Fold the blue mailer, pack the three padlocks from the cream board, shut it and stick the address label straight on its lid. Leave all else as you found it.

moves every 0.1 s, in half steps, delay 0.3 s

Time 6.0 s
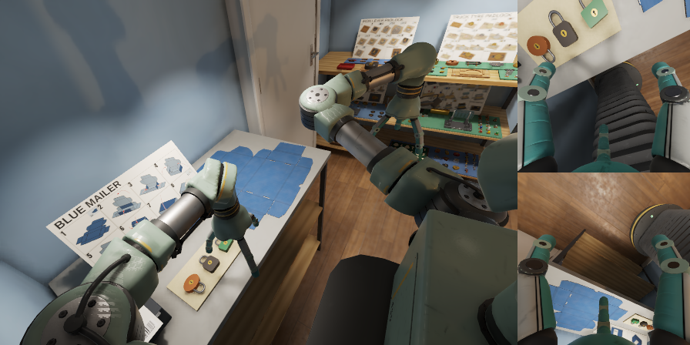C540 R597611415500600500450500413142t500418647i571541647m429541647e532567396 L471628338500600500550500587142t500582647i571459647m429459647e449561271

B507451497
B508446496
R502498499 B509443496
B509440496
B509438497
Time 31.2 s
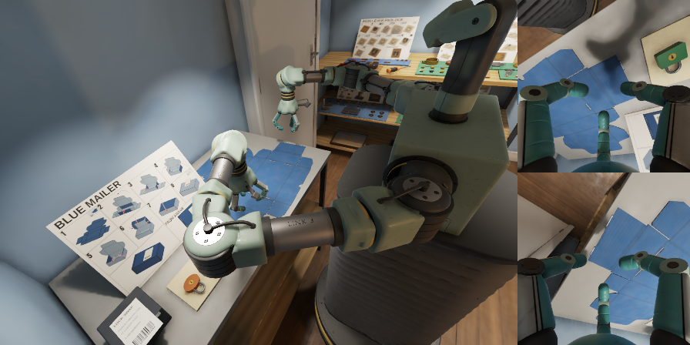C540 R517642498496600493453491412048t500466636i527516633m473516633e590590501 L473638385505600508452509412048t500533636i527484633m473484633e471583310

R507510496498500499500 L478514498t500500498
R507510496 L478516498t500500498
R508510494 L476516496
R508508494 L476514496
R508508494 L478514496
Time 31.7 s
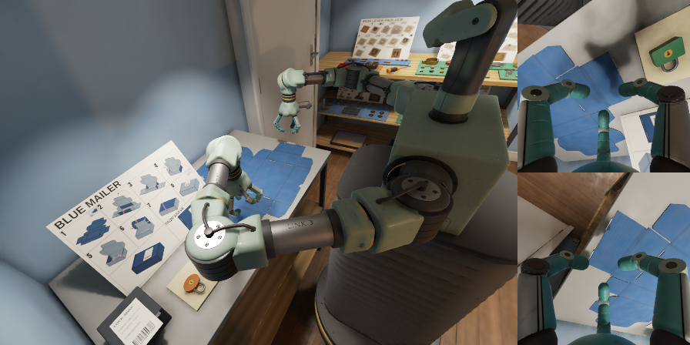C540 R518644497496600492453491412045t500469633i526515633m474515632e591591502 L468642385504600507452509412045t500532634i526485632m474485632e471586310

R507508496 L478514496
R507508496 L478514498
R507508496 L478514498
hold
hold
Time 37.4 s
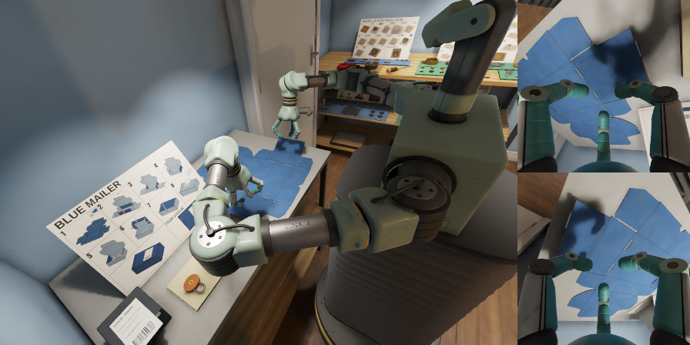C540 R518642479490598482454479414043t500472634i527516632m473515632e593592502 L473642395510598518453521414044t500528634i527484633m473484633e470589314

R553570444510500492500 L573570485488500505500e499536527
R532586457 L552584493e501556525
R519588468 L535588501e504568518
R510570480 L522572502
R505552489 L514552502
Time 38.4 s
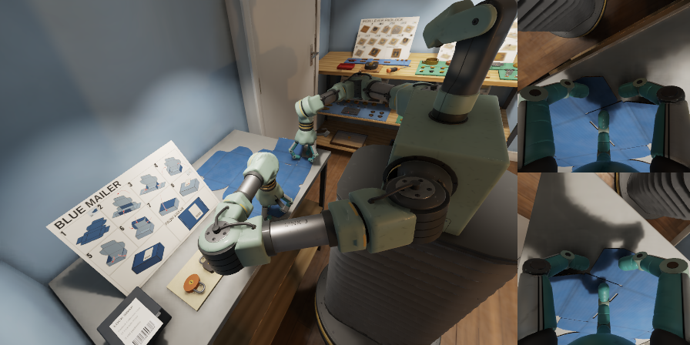C540 R532663465496600492453491412045t500469633i527516632m473515632e597601502 L492663391505600507452509413046t500531633i527484633m473484633e471599319

hold
R498502491m499500501 L505504505
R494502484 L509504513m501500500
R489502478i500500501 L513504520
R488502476t500499501 L515504521i501500501
R491502479m499502501 L512504516m500499501
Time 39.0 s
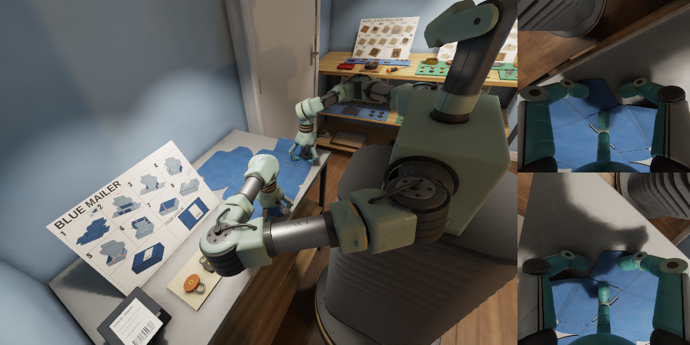C540 R532664465496600492453491412045t500469632i527515632m473515632e597602502 L492664391504600508452509413046t500531632i527485632m473485632e471601319

Ri501501501 L508502508
R497500489 L507500506t500499501i502498501m499499501
R498498491498498501500t500503501 L505496504502500499500t500498501m499499501
R498492491t500504501 L505490504t500497501
R498482491495498503500t500505500 L505480504505500497500t500496501
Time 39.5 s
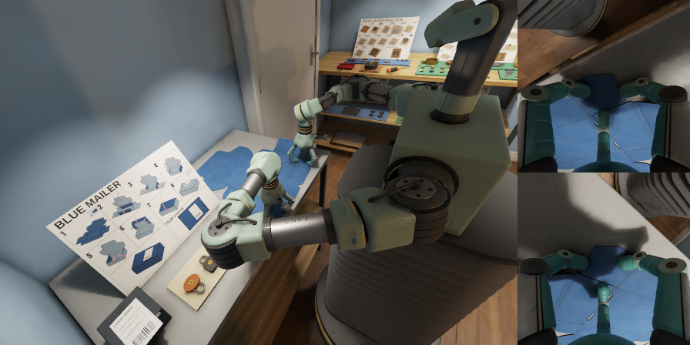C540 R530664462496600493452492412047t500466633i526515633m473515632e593602501 L494664394504600507452508413046t500533632i526486632m474485632e471600323

R496470491491500504500t500506500 L505466504507500496500t500495500i499500500
R497456489488500505500t500507499m500499500 L507454506512500495500t500494499
R494448484488500507500t500508498 L509448511514500494500t500493498
R494446478485500508500t500509497 L514446516515500492500t500492497
R489448472483500510500t500510496m501500500 L516450523517500490500t500491496
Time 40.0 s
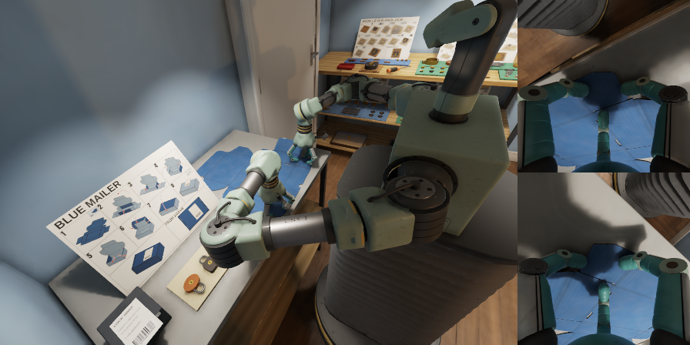C540 R530662461495599490453489412049t500465635i527515633m473516633e594601502 L494661395505599509452510413049t500535635i528484633m473484633e471598322

R486452467481500509500t500511495 L519452530517500490500t500490496
R484458460481500509500t500512495 L522460535518500488500t500489495
R481466455481498509500 L524466540518500488500t500488496
R478474452481498509500 L528476543518500488500t500490497
R478480452481498509500 L527482545518500488500t500495501
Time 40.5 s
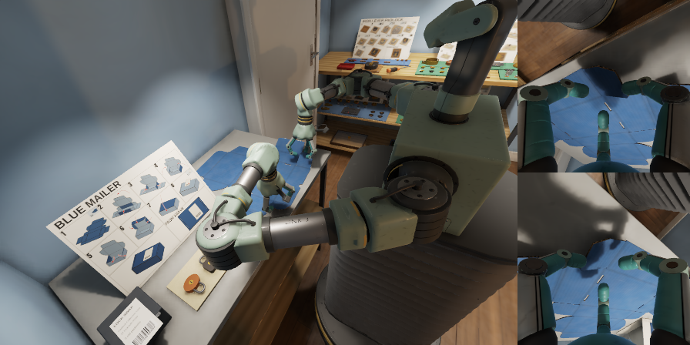C540 R528652459490598483453480414048t500465634i527515633m473515633e596597503 L496652397509598518453520414049t500536635i527484633m473484633e470595320

R478486451481500509500t500499504 L527488545520500489500t500500503
R478490451481500509500t500496505 L527492545519500491500t500504504
R478498451481500509500t500494505 L528500543519500491500t500506505
R478508452481500509500t500492505 L528508543519500491500t500508505
R479518455483500510500t500492504 L524518540520500489500t500508504
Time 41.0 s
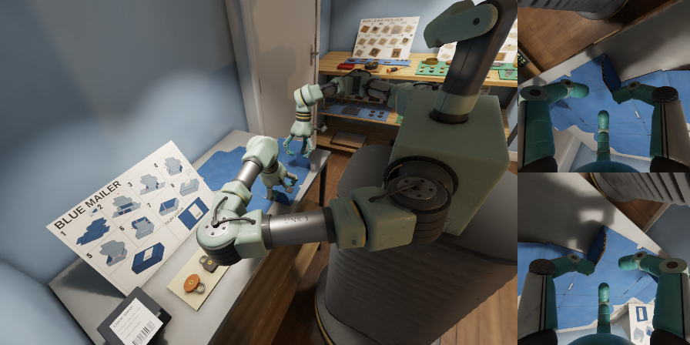C540 R524647451485595471455467417040t500478629i527515633m473516633e594598502 L500647406516595529455533417040t500522629i527484633m473484633e470596322

R480522459480500511500t500495502 L523524537520500489500t500506502
R485530465480500511500t500496501 L519532530520500489500e516570500
R486536469480500511500 L518538526519500491500
R490542476483500510500t500498500 L514542518519500491500
R493542481485500510500 L509542513517500492500
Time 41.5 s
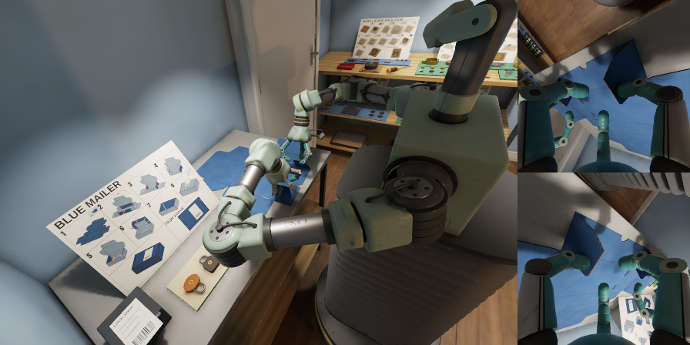C540 R519648441479589460458455421046t500469634i527515633m473516633e592604500 L505649415522589540458546422046t500531634i527484633m473484633e471604325

R495536488488500507500 L506536508
R498526491t500499500 L503524503
R501504496498500501500t500501500 L502502499
R502488499501500498500 L501486498500500500500t500501501
R503466503503500497500 L499464496498500499500
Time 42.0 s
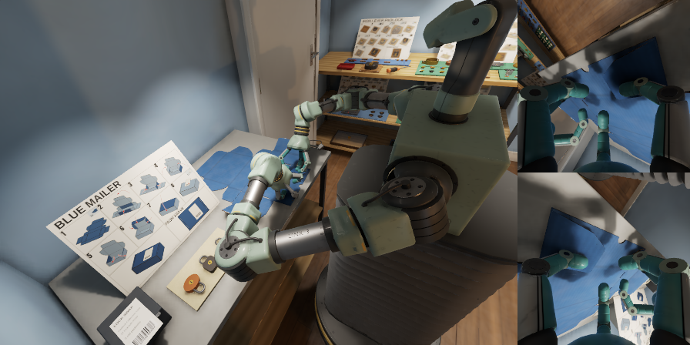C540 R517656437473582449461443428047t500467634i527515633m473516633e595615498 L507656419527582550461557428047t500532634i527484633m473484633e475617322

R506442508505500497500 L496442491495500503500
R507424519509500496500 L486424482490500506500
R504418530514500494500 L475418477485500508500
R496420553522500489500t500501499 L454420473478500513500t500499499
R484428572527500485500 L429428472471500515500t500498498
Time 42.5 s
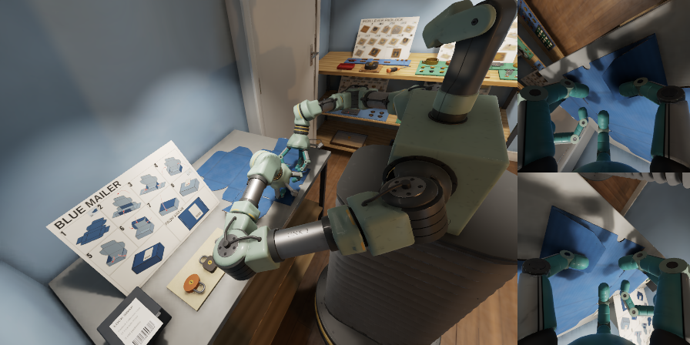C540 R517653437474583451461444427046t500468634i527515633m473516633e594612499 L507653419526583549461556427047t500533635i527484633m473484633e474613323

R466444594529500483500 L401444477471500515500
R450462609529500485500 L381462482474500514500
R437480616525500486500t500500499 L366482488476500512500
R428492619522500489500 L359494493478500513500
R424500620520500489500 L356502496480500511500
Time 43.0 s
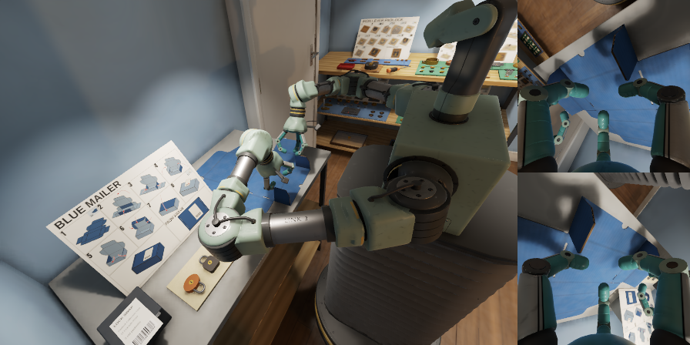C540 R515639449480591463457458420046t500469633i527516633m473516633e589596501 L496639414519591536457541420046t500531633i527484633m473484633e470595325

R424508620521500491500 L357506498482500512500
R426520612521500491500 L367520501482500512500
R432538598521500491500 L381538503482500512500
R448566571519500491500 L414566505482500512500
R461590543517502492500 L444590508485500510500
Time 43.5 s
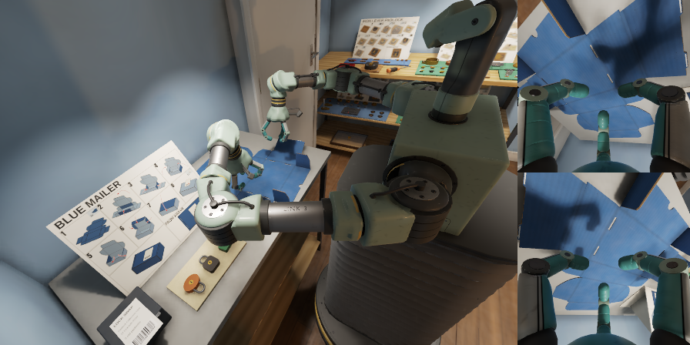C540 R499638476489597478454475414046t500469632i527516633m473516633e574589494 L465638412512597521454524415046t500531633i527484633m473484633e470588332

R476602520516500494500 L470600511487500509500
R483600508514500495500 L483598510490500508500
R491580502 L492578506
R496558499 L497558503
R499540498 L500540500
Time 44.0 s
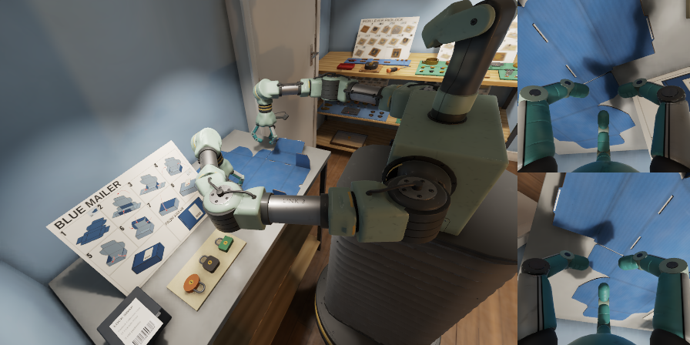C540 R490651488495599488453487413046t500469632i527516633m473516633e564594487 L450651413507599511453512413046t500531633i527484633m473484633e472594340

R501530496 L502530499499500502500
R501520498 L504518499
R502510499
hold
Lt500501500
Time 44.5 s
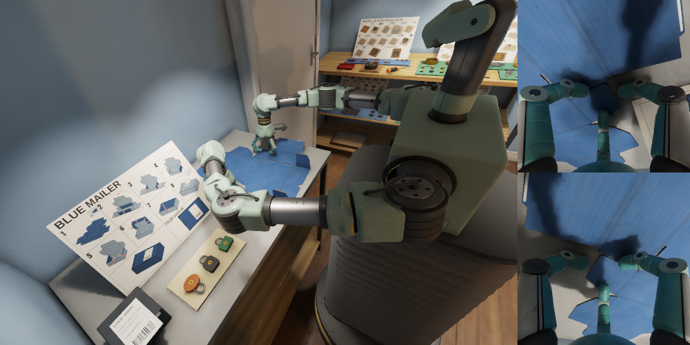C540 R489664488496600492453491412046t500469632i527516633m473516633e561602484 L449664414504600508452509413046t500531633i527484633m473484633e473601344

Ri499500500m499500500
L502504499
R502504494t500500501 L503504503
R497504487 L508504510
R493504481 L512504516i501499501
R488504474 L517504521
R488504474 L516504519t500500501
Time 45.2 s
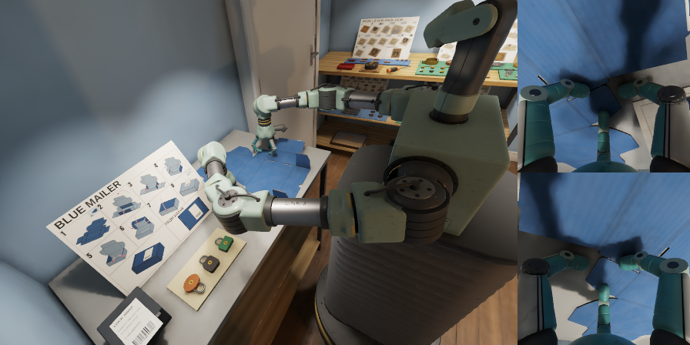C540 R489664488496600492453491412046t500469632i527515632m473515632e561602484 L449664414504600508452509412046t500531632i527485632m473485632e474601345

Rm499501501
R496502484 L509502506i501498501
R497500487t500502501m500501501 L507498506502500499500
R499496489t500503501 L507492504m499499500
R499490489495500503500t500504500i501500500 L505484504505500497500t500497500
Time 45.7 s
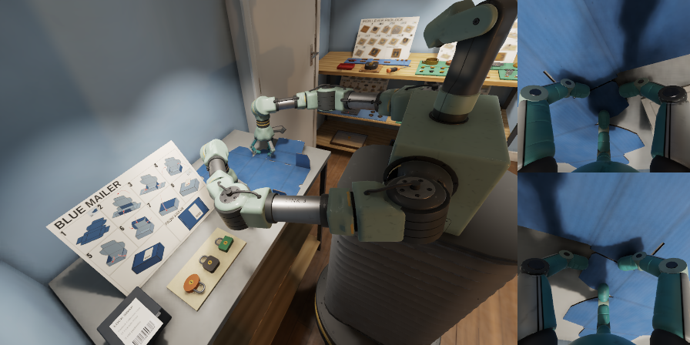C540 R487664485496600493453492412046t500467632i526515632m473515632e559602482 L450664417504600507452508412046t500533632i527485632m474485632e474601347

R499478489493500504500t500505500 L507470504507500496500t500496500
R497464487490500506500t500506499m500500499 L509458506510500494500t500495499i500501500
R496452484488500507500t500507498 L511448511512500493500t500494498m500501500
R495444480485500508500t500508497 L514444516515500492500t500493498
R491446473483498508500 L518446524517500490500t500492497
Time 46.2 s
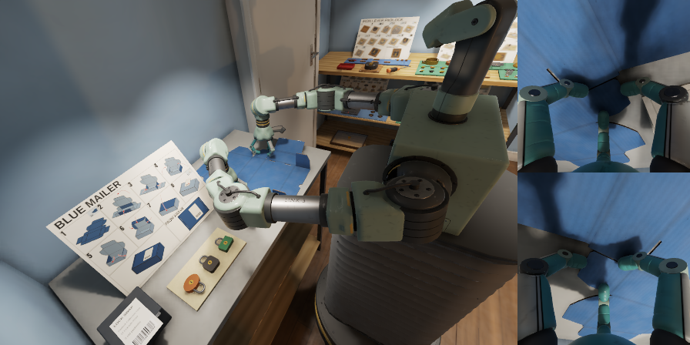C540 R486663485496600492453491412048t500465634i527515633m473516633e560601483 L451663418504600508453509412049t500535634i527484633m473484633e474600347

R486448467483498510500t500509496 L521450529517500490500t500491497
R484456460483498510500 L525456536518500488500t500490497
R481462455481500509500t500509497 L528464541520500489500
R478470452481500509500 L531472546520500489500t500492499
R478478451481500509500t500505501 L531484546520502489500
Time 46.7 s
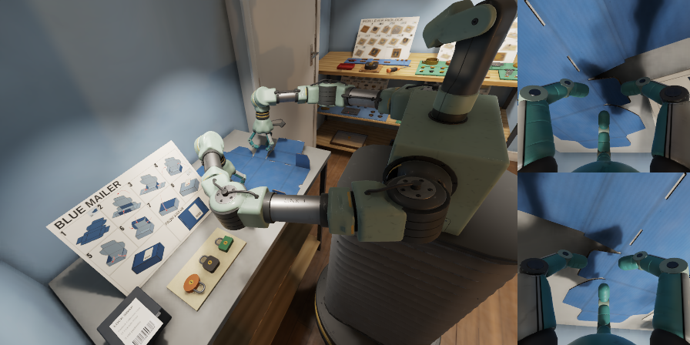C540 R485654483491598484454482413048t500466634i527515633m473516632e561597485 L452653420509598517454519413049t500535634i527485633m473485633e473597344

R478484451481500509500 L531490546518502488500t500500503
R478488451481500509500t500498504 L529494545518500488500t500503504
R478496451481500509500t500495505 L529500545518500488500t500506505
R478502451481500509500t500493505 L530510543519500491500t500507505
R480512453481500509500t500493504 L527520538519500491500t500508504
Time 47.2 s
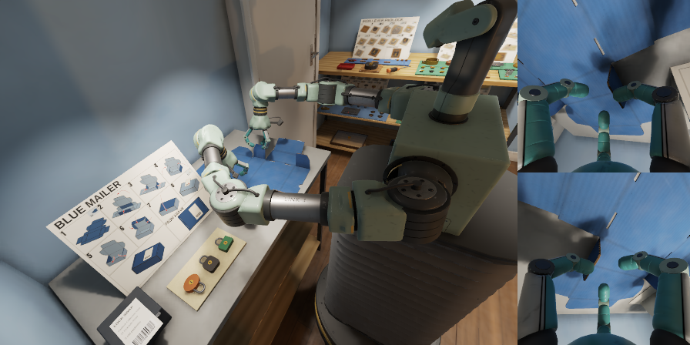C540 R481646474485595472455468417041t500477629i527515633m473516632e560597484 L457646430516594529455533417041t500522629i527485633m473485633e474597347

R481522455481500509500t500494502 L525524538519500491500t500505501
R482526460480500511500t500496501 L523530531520500489500t500504500
R487534465480500511500 L518538526520500489500
R489540472482500512500 L514542518519500491500
R492544477483500510500 L511542513517500492500
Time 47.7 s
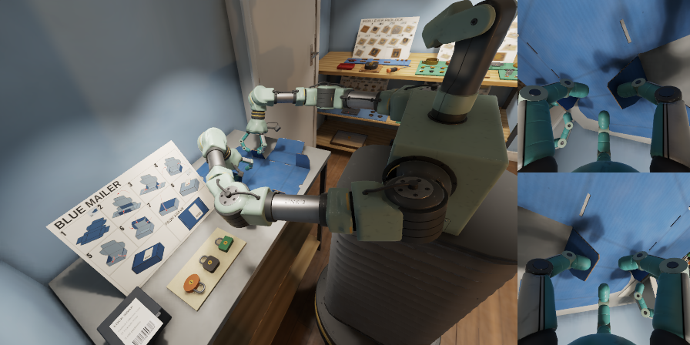C540 R476648466480590461457456421045t500470634i527515633m473516632e559600482 L462649438521589539457545422046t500531634i527485633m473485633e475602349

R494540484485500508500 L508536508512498495500
R499532489 L505526505507498496500
R502514494 L504504501502500499500t500500501
R503498497500500500500 L502486499498500499500
R504480501501500498500 L500464494496500501500
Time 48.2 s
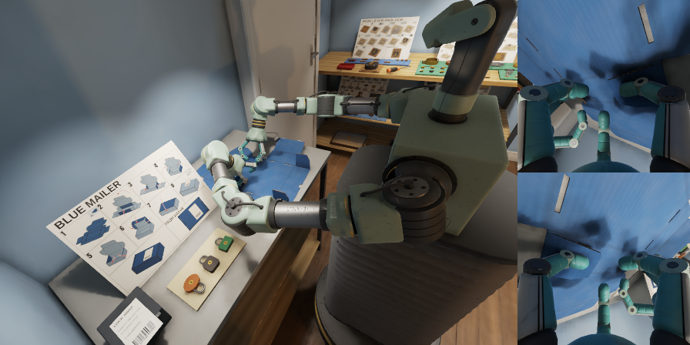C540 R473656460474582450461443427047t500468634i527515633m473516632e559610480 L464656442527582550461557428047t500532634i527485633m473485633e477611348

R505458504503500497500 L497442489495500503500
R514434510507500498500 L493428479492504508500t500499500
R523422515514498495500 L493424471486512515500
R542422522521496491500t500501499 L492428467480518521500t500499499
R562428529530492488500 L490438462476524527500t500499498
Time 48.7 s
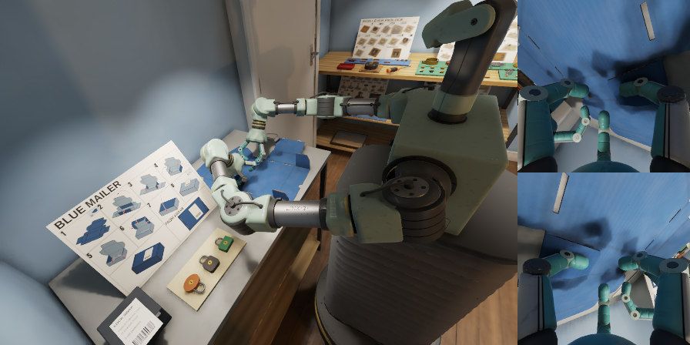C540 R473654460474583450461444427047t500468634i527515633m473516632e559607481 L463652442526584548460555426048t500533635i527485633m473485633e475607348

R580434534537490485500t500501498 L488448459473528530500
R591438537542488484500 L487452457473532530500
R578448532535490485500 L489462464477528525500
R552466521524492490500 L494474476
L499486487492508506500
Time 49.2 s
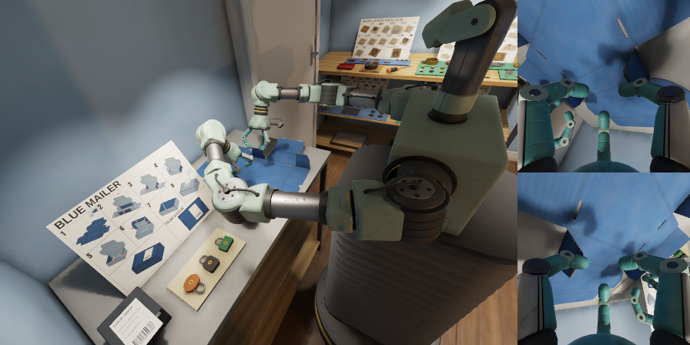C540 R482641465480591463460458418046t500469633i527515633m473516632e564598487 L461641435519592535445539426047t500531633i527485633m473485633e474596349

hold
hold
R502496499 L501498498
hold
hold
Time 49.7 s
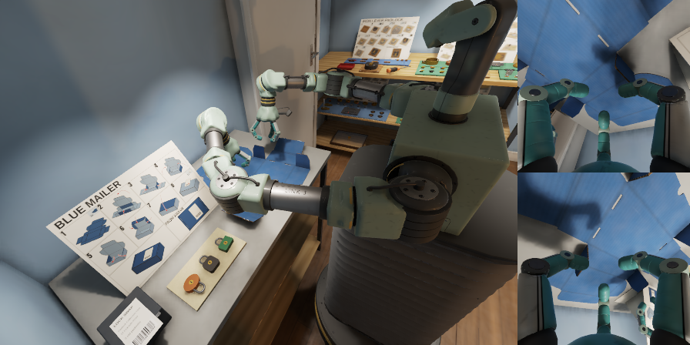C540 R492635470488597477463474411046t500469633i527515633m473516632e568590491 L460636431512597523433525430046t500531633i527485633m473485633e474590350

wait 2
Lt500502502i501499502m499499502
Lt500512510i511494510m489493510
Lt500528515i527484515m473484515
Lt500539512i536479512m464479512
Lt500535505i532481505m467481505
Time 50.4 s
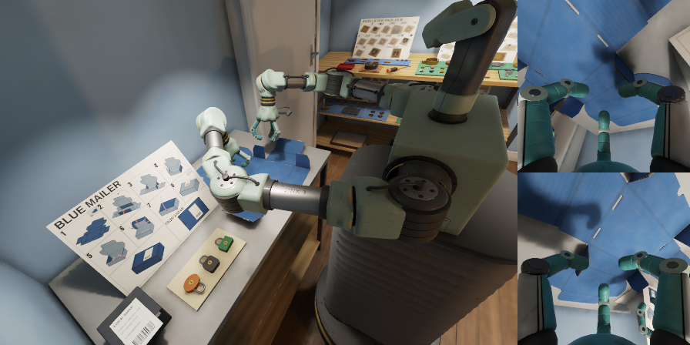C540 R492635470488597477463474411046t500469633i527515633m473516632e568590491 L459636431512597523433525430048t500532634i528484634m472484634e474590351

Lt500524499i520488499m479488499
Lt500513498
Li503498499
hold
hold
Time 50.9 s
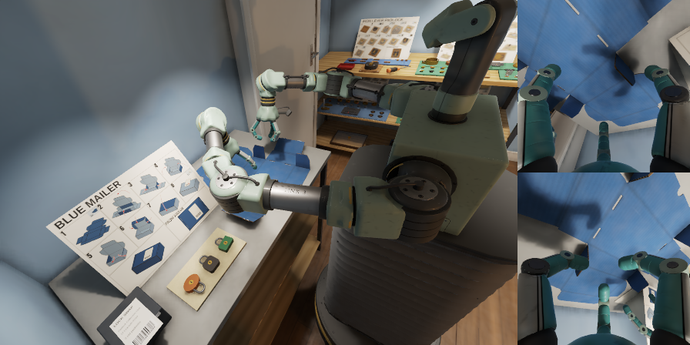C540 R492635470488597477463474411046t500469633i527515633m473516632e568590491 L459636431513597523433525430139t500576648i568461648m432461647e474590351

Rt500498502i502501502m499501502
Rt500488510i511507510m489506510
Rt500472515i527516515m473515515
Rt500461513i536521513m464520513
Rt500466505i533519505m467519505
